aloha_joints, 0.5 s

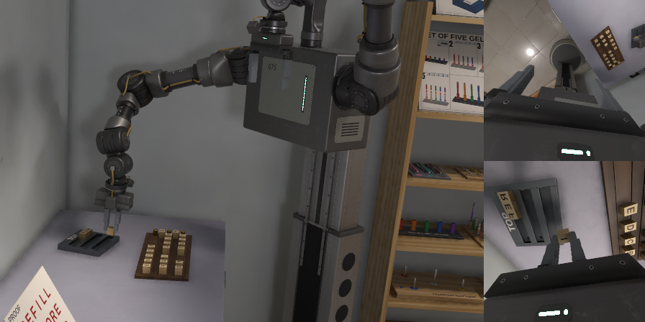R joints 66 51 -107 92 -53 -20 -97, 447 -409 836, 6 -6 -100, -69 72 -8, 21. L joints 153 20 -100 130 -54 52 -147, 299 105 1378, 0 0 -100, 0 -100 0, 110. Torso joints 888. Camera 1383 1297 1562, -63 -74 -24, -77 63 8
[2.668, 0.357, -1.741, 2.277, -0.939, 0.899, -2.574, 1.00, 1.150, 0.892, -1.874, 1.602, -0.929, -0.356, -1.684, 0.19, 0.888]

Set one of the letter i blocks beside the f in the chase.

[2.668, 0.358, -1.741, 2.277, -0.939, 0.899, -2.575, 1.00, 1.151, 0.852, -1.861, 1.225, -0.868, -0.209, -1.835, 0.00, 0.888]
